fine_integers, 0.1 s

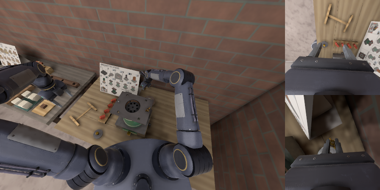R 659 -58 884, 20 20 -96, 71 -70 1, 16. L 400 450 1105, 0 0 -100, 92 -39 0, 72. Base. Camera 46 -4 1592, 60 -4 -80, -6 -100 0
65938,-5844,88409,-27767,-11666,-3996,1574,40033,44959,110532,-26220,-17294,-4,7205,0,0,0

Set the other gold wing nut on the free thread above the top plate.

63176,-3918,93236,-27202,-12694,-3825,0,40052,44957,110538,-26222,-17295,-11,7205,0,4,1
